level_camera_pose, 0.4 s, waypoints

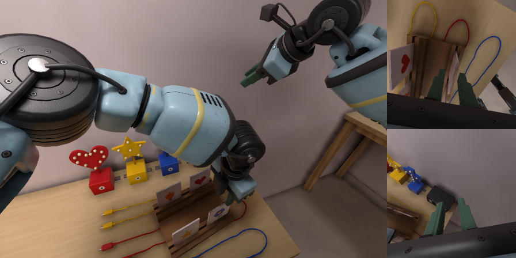R 147 172 448, -41 71 57, 48 -36 80, 25. L 89 439 263, -4 100 4, 51 5 -86, 25. Base. Camera 1358, 0 61 79, 100 0 0
R537543362459571557548464580025 L522610316496600504551505414025 B500500500

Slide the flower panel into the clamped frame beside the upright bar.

L524620315498600504549505413025
